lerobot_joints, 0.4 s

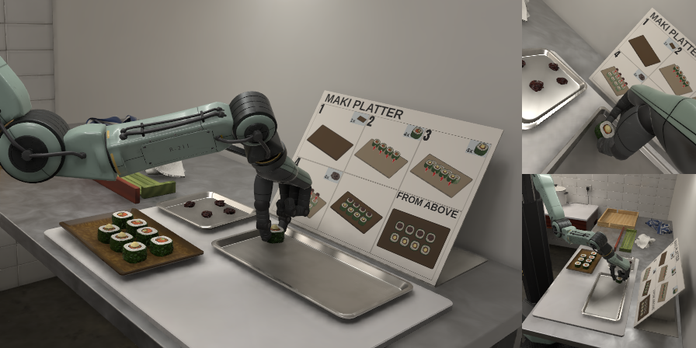R joints 11 29 76 26 -80 -45, 695 -25 41, 0 0 -100, 82 57 0, 19, tips 19 28 149, 20 82 150, 8 52 89, -13 48 79. Torso joints 683. Base. Camera 302 -1022 473, 32 90 -29, 95 -32 7
{"j1.pos": 11.4, "j2.pos": 28.6, "j3.pos": 76.0, "j4.pos": 26.0, "j5.pos": -80.0, "j6.pos": -45.0, "grip.pos": 17, "thumb_x.pos": 19.4, "thumb_y.pos": 28.4, "thumb_z.pos": 148.5, "index_x.pos": 20.1, "index_y.pos": 81.6, "index_z.pos": 150.4, "middle_x.pos": 7.6, "middle_y.pos": 52.3, "middle_z.pos": 89.3, "ring_x.pos": -13.0, "ring_y.pos": 48.4, "ring_z.pos": 79.4, "t1.pos": 682.7, "forward.pos": 0.0, "left.pos": 0.0, "turn_left.pos": 0.0}

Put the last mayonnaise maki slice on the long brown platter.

{"j1.pos": 11.4, "j2.pos": 28.7, "j3.pos": 77.1, "j4.pos": 25.9, "j5.pos": -81.1, "j6.pos": -44.5, "grip.pos": 3, "thumb_x.pos": 19.4, "thumb_y.pos": 33.4, "thumb_z.pos": 148.4, "index_x.pos": 20.1, "index_y.pos": 77.8, "index_z.pos": 149.3, "middle_x.pos": 7.7, "middle_y.pos": 52.3, "middle_z.pos": 84.5, "ring_x.pos": -13.0, "ring_y.pos": 48.9, "ring_z.pos": 74.5, "t1.pos": 682.8, "forward.pos": 0.1, "left.pos": 0.0, "turn_left.pos": 0.0}
